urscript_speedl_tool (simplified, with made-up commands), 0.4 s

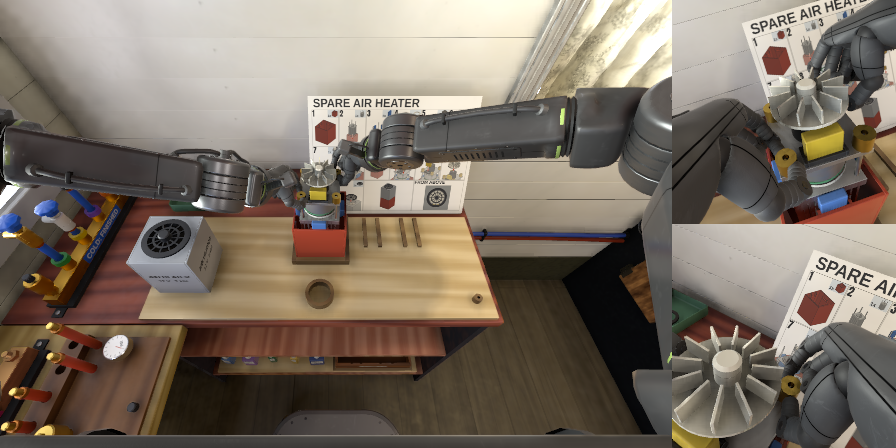R -4 426 447, -46 88 -7, -13 1 99, 3, tips 6 29 88, 16 51 93, 5 38 53, -9 36 47, -18 35 43. L -67 426 383, 47 88 4, 7 1 -100, 4, tips 22 -28 92, 15 -52 91, 5 -38 53, -8 -35 48, -18 -35 43. Base. Head 0 53. Camera 1431, 0 80 61, 100 0 0

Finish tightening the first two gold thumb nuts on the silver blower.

right: speedl(in_tool([0.002, -0.001, 0.002, 0.11, 0.01, -0.19]), a=5)
right: rq_move(232)
right: set_thumb([-0.022, -0.039, 0.013])
right: set_index([-0.006, 0.043, 0.021])
right: set_middle([0.000, 0.000, 0.000])
right: set_ring([0.003, -0.003, 0.003])
right: set_little([0.000, 0.000, 0.000])
left: speedl(in_tool([-0.001, -0.001, 0.001, 0.08, -0.01, -0.19]), a=5)
left: rq_move(230)
left: set_thumb([0.009, 0.037, 0.021])
left: set_index([-0.005, -0.038, 0.016])
left: set_middle([0.000, 0.000, 0.000])
left: set_ring([0.000, 0.000, 0.000])
left: set_little([0.000, 0.000, 0.000])
set_base([0.000, 0.000, 0.000])
set_head([0.00, 0.00])
